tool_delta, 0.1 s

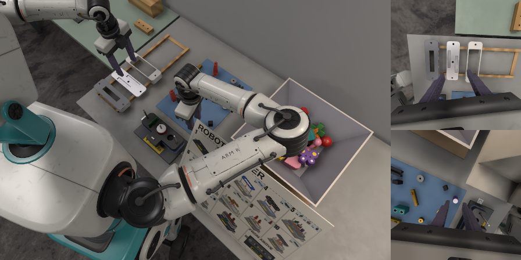R -59 822 418, -1 100 0, -45 -1 -89, 40. L -317 768 643, 0 100 0, 53 0 85, 70. Base. Camera 900, -6 90 42, 100 7 0

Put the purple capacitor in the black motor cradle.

R503497514500500505500 L500500500
